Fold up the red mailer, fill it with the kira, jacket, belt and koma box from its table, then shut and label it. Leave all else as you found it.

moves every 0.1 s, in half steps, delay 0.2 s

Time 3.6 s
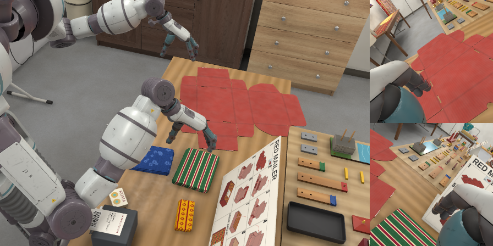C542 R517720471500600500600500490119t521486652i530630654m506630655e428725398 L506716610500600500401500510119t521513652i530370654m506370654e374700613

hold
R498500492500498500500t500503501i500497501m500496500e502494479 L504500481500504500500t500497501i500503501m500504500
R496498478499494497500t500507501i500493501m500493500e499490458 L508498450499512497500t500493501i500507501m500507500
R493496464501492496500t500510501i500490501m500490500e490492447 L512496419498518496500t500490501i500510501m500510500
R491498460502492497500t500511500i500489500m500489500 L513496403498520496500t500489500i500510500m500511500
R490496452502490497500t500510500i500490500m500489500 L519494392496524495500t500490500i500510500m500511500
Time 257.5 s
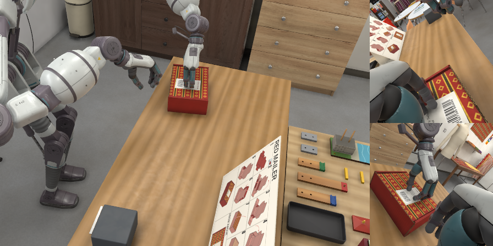C542 R473712544516598507590482540024t522536653i530580655m506580654e370683441 L519734586500600501502499600030t521468653i530418654m506418654e466628693

L496496502
L492488502
L479486503
L460490502t500501500
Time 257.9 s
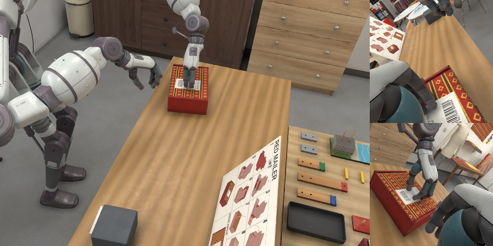C542 R474712544516598507590483539024t522536653i530580655m506580654e370683441 L518734586500600500502500600027t521465653i529418655m506418654e466627693

L454504503
L469514503i501500499
L486522503
L496524499
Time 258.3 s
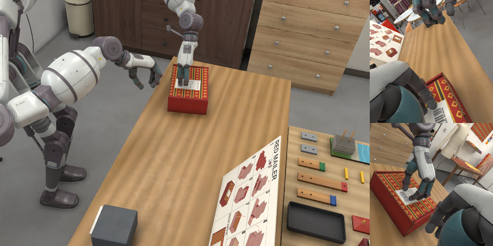C542 R474712544516598507590482540024t522536653i530580655m506580654e370683441 L511732587500600500502500600028t521466653i529418655m506418654e465624696

L498522499
L498522499
hold
L499522502
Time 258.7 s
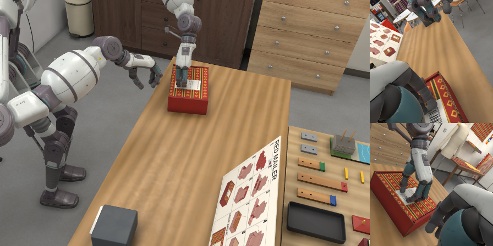C542 R474712544516598507590482540024t522536653i530580655m506580654e370683441 L510734587500600500502500600028t522466653i530418654m506418654e465624696

hold
L499522502i499499501
hold
Lt500499500
hold
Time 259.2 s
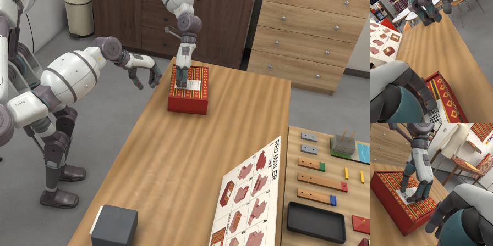C542 R473712544516598507590483540024t522536653i530580655m506580654e370683441 L510734587500600501502499600028t521467653i530418654m506418654e465624696

L501512503t501502500i500494501m500496501
L501492503t501507500i500489500m500493500
L501460506t501512500i500484500m500488500
L503420514t500513500i500485500m500487500
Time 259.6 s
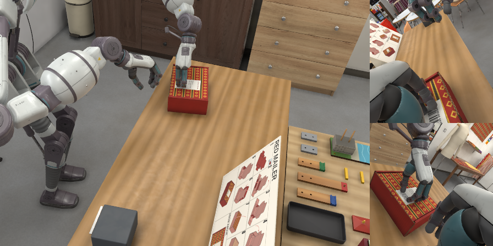C542 R473712544516598507590483540024t522536653i530580655m506580654e370683441 L510734587500600500502500600029t521467653i529419655m506417654e465625696

L503408538498498499500t500508500i500494500m500492500
L501430573500496500500t500503500
L504454600499494502500i500502500
L508464612501494503500
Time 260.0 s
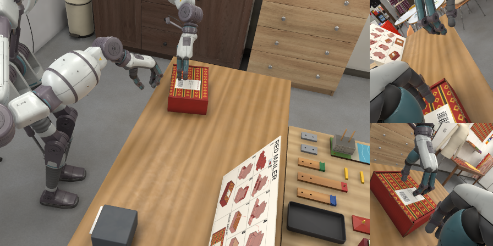C542 R474712543516598507590482540024t522536653i530580655m506580654e370683441 L511722590501600500502500600057t521480653i529402655m505404654e463616702

R502502501 L510470613501494503500
L506470611502494501500
L505470610502494501500
L506468608502494501500
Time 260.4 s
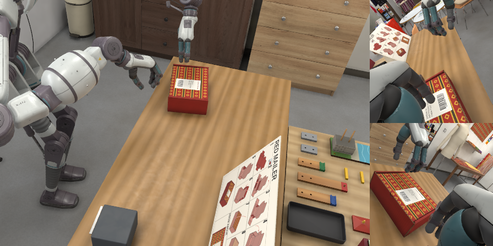C542 R474712544516598507590482540024t522536653i530580655m506580654e370683441 L512713611500600499497501600057t521480653i529404655m505403654e452613718

L507472599502494501500
L505480581
L504488551499496502500
L504494522
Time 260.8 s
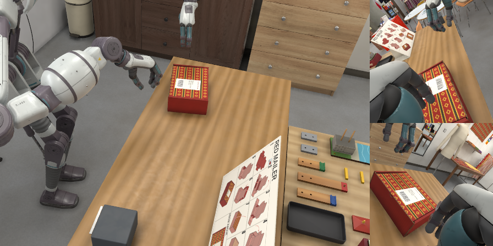C542 R474712544516598507590482540024t522536653i530580655m506580654e370682441 L512706633501600500493500600057t521480653i529404655m505403654e440611732

L502500504
hold
hold
hold
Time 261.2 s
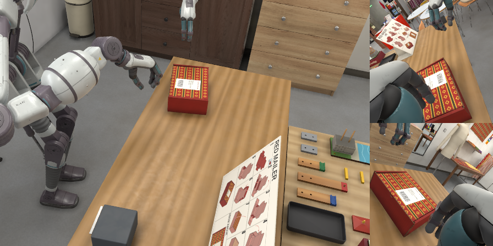C542 R474712544516598507590483540024t522536653i530580655m506580654e370683441 L513704640500600499491501600057t521480653i529404655m505403654e436612736

hold
L499502502
hold
hold
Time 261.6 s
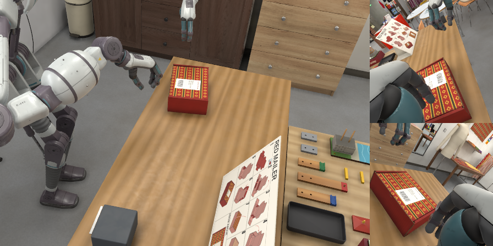C542 R474712544516598507590483540024t522536653i530580655m506580654e370683441 L513705640500600499491501600057t521480653i529404655m505403654e437612736

L500502500
hold
hold
hold
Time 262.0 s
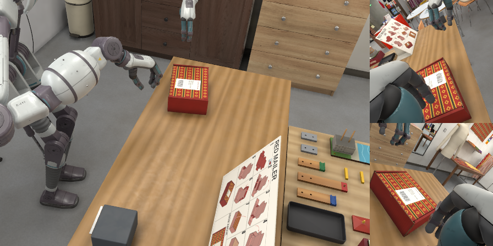C542 R474712544516598507590483540024t522536653i530580655m506580654e370683441 L513705640500600499491501600057t521480653i529404655m505403654e436612736

hold
hold
hold
hold
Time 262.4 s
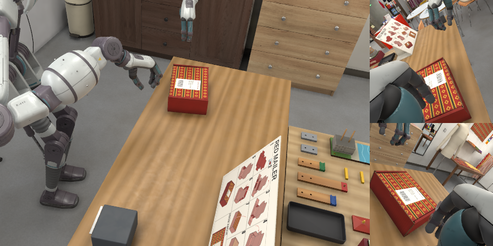C542 R474712544516598507590483540024t522536653i530580655m506580654e370683441 L513705640500600499491501600057t521480653i529404655m505403654e436612736

done
